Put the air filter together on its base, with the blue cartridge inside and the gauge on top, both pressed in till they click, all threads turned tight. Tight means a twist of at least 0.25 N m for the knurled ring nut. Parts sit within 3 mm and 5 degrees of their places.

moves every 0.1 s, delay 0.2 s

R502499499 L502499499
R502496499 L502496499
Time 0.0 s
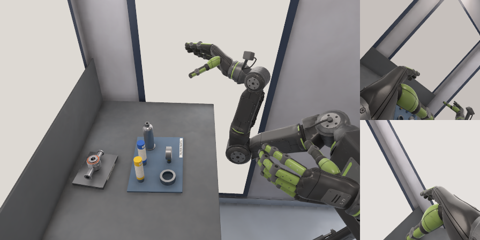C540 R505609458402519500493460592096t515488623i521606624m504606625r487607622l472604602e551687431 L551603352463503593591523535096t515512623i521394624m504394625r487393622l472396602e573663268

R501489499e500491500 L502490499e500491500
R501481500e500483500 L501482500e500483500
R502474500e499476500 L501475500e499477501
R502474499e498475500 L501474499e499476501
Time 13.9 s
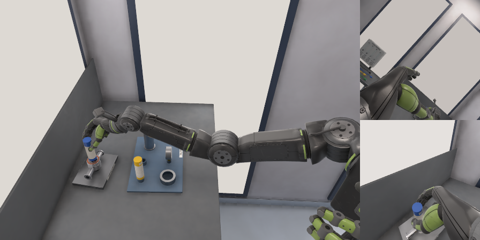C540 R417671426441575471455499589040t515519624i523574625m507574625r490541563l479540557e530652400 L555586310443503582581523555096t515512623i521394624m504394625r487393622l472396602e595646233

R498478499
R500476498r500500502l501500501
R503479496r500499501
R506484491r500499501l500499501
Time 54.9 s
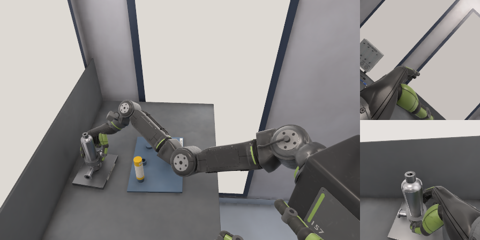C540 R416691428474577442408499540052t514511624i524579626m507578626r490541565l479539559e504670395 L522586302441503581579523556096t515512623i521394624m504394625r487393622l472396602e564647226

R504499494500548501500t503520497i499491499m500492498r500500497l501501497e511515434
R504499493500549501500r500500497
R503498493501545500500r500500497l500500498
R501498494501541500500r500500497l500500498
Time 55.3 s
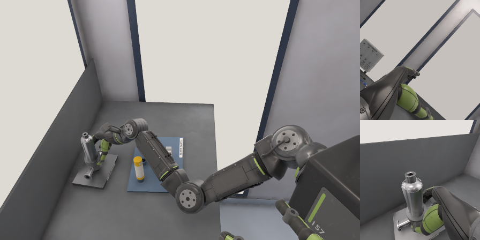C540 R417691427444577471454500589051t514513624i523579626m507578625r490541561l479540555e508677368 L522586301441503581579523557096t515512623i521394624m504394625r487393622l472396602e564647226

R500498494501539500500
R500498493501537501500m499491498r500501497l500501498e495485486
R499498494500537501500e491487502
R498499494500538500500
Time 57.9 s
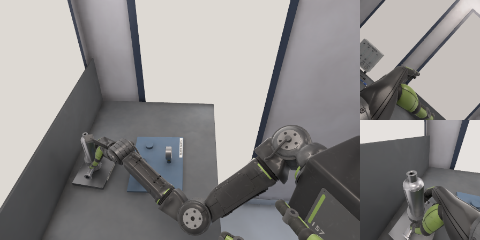C540 R416691426438578489482499598059t514509624i523583625m506583625r490542557l478542551e508675359 L522586301441503581579523556096t515512623i521394624m504394625r487393622l472396602e564647226

R498498505500453500500t501501500r500499504l500499503
R498499504500452499500
R497499503499454499500r500500502l500500502
R498498503499459500500
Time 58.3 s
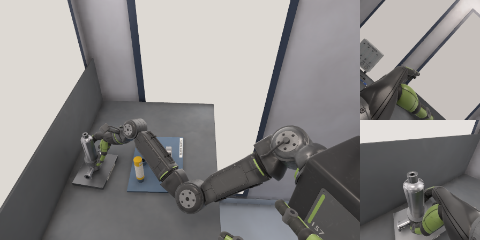C540 R415691427458578454425499566059t515509624i523583626m507583625r490541561l478540555e506677382 L522586302441503581579523556096t515512623i521394624m504394625r487393622l472396602e564647226

R499498502499467500500r500500502
R501498500499477500500t499503500r500500502l501500501
R502499499500487500500
R502499499500494499500
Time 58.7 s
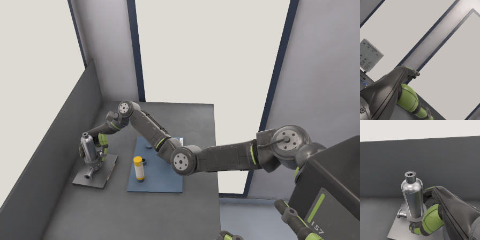C540 R415691428485577438403499522059t515509624i523583626m507583625r490541564l478540557e503664404 L522586302441503581579523556096t515512623i521394624m504394625r487393622l472396602e564647226

Rl500499501
hold
hold
R502498499500501500500t500504500i500497500m500496500r500500501l501500501
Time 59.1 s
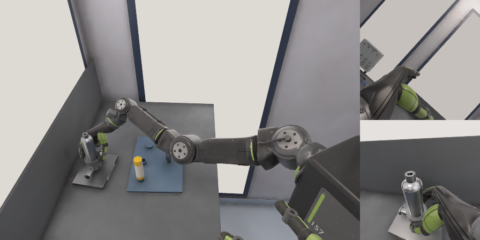C540 R415691427489577438401499517058t515510624i523583626m507583625r490541565l478539558e503661407 L522586302441503581579523556096t515512623i521394624m504394625r487393622l472396602e564647226

R502498499500502500500t500505500i500495500m500495500
R502499499500504500500t501500500m500495500
R502499499500507501500i501500500m500499500l500500501
R503498498500515501500t501507499i500498499m500497499l500500499
R504498497500524500500t501515499i499495500m500495499r500500497l500500498e504526460
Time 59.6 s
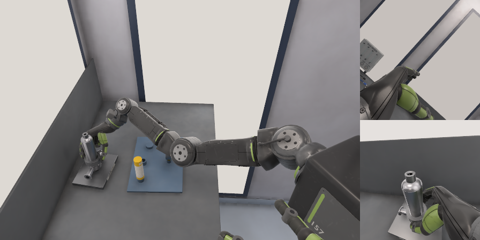C540 R415691428486577438402499522054t515511624i524580626m507579625r490541566l479539559e503665404 L522586302441503581579523556096t515512623i521394624m504394625r487393622l472396602e564647226

R505498496500534500500t501519498i499492499m499492498e507528446
R505498495500543500500t502518498r500500497l501500497
R504499494500547500500t503519498i500491499m500491498r500500497
R504499493501547500500l501501498
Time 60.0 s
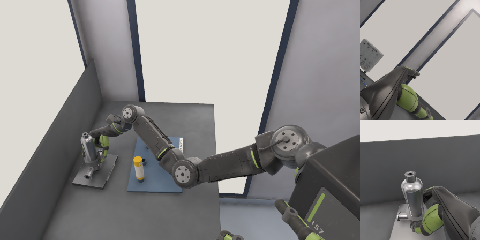C540 R416691427462577449420500559051t514512624i523579625m506578625r490541563l479539557e506677382 L522586302441503581579523556096t515512623i521394624m504394625r487393622l472396602e564647226

R503498493501545501500r500500497l500501498
R501498493501542501500i499491499l500500498
R500498493501540500500r500501497l500500498
R500498493500538500500
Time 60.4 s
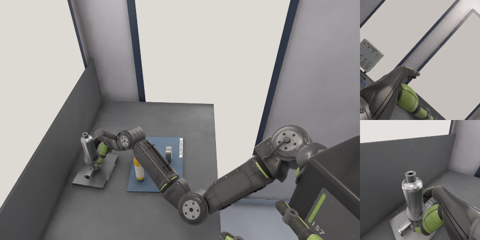C540 R417691427439577485476500597051t514513624i524579625m506578625r490540560l479540554e508676359 L522586301441503581579523556096t515512623i521394624m504394625r487393622l472396602e564647226

R499498493500537500500
R498499493501538500500r500501498l500501499
R498498494501535501500
R499498495501528501500
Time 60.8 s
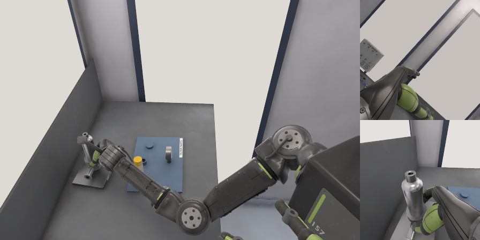C540 R417692425441578520532500595051t514513624i524579625m507578625r490541558l479540553e504667357 L522586302441503581579523556096t515512623i521394624m504394625r487393622l472396602e564647226

R499498497501520500500r499501499l500501499
R500498498501511500500
R501498499500505500500
hold
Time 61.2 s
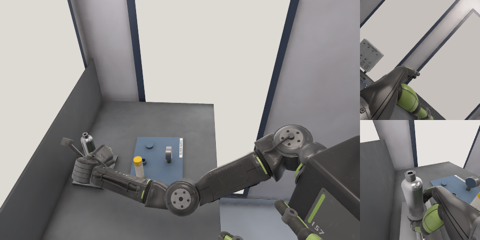C540 R417691425452577542565499576051t515513624i524580625m506579625r490542556l478541551e498658366 L522586302441503581579523557096t515512623i521394624m504394625r487393622l472396602e564647226

hold
R501498500500499500500t501514498i499492499m500492498
R501498500500497500500t501505500i500497500m500497500
R502498500500495500500t500499500i500501500m500501500
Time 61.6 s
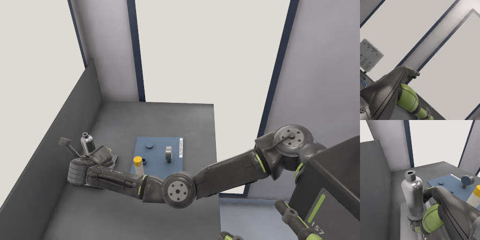C540 R417692425453577543567499575051t515513625i524580625m507578625r489543556l478542551e497657366 L522586302441503581579523557096t515512623i521394624m504394625r487393622l472396602e564647226

R501498500500493500500t500497500i500503500m500503500
R501498501500486500500t500497500i500503500m500503500
R502498502500478500500i500502500m500502500
R503499503500470500500
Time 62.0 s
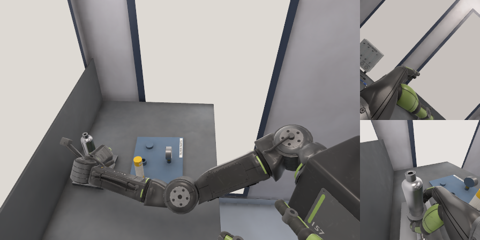C540 R417691425450578538559499580056t515511625i524583625m506581625r489543556l478542551e500662362 L522586302441503581579523556096t515512623i521394624m504394625r487393622l472396602e564647226

R502498504500465500500
R502498505500463500500
R502498506501463500500
R501498506501462500500
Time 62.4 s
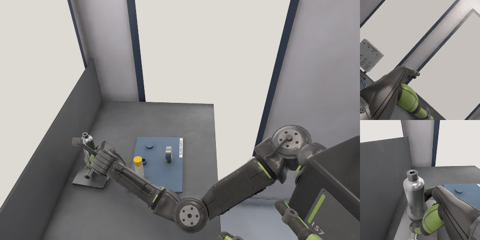C540 R416692425438578510517500599059t515509625i524584625m506583625r489543556l478542551e507670354 L522586301441503581579523556096t515512623i521394624m504394625r487393622l472396602e564647226

R499498505500461500500m500501500r500500503l501498502
R498499505500457500500t500501500r500499504l501497503
R498499505500453500500i500499500r500498507l500499504
R498498504500452500500l500499503
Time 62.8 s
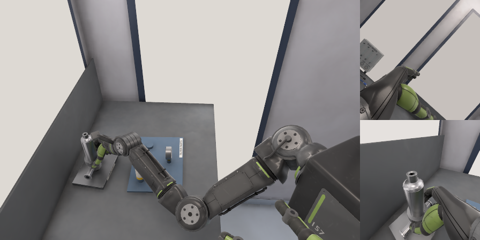C540 R416691426442578475461500592059t515509625i524584625m506583625r489542558l478540552e506675366 L522586301441503581579523556096t515512623i521394624m504394625r487393622l472396602e564647226

R497498503500454500500r500499504
R497499503500459499500l501500502
R499498502499467499500l501500502
R501498501499476500500t499503500r500500501
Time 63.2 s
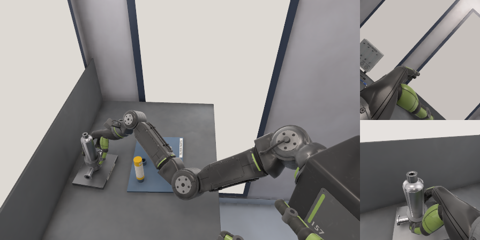C540 R415691427470578445411498546060t516509625i524583625m506584625r490540564l478539556e503670394 L522586302441503581579523556096t515512623i521394624m504394625r487393622l472396602e564647226

R502499500499486500500l500500502
R502499499500494499500t499503499
hold
R502498498500500500500
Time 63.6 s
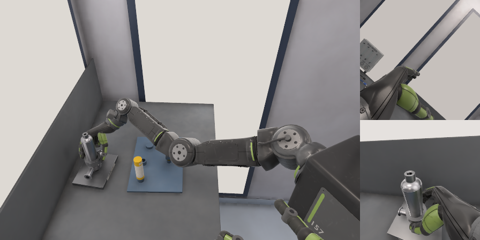C540 R415691428488577438402499518059t515510625i524583625m506584625r490540565l478539558e502661406 L522586302441503581579523556096t515512623i521394624m504394625r487393622l472396602e564647226

hold
hold
R502499500500501500500i500495500m500495500r500500501l501500501
R502499499500502500500t501501501
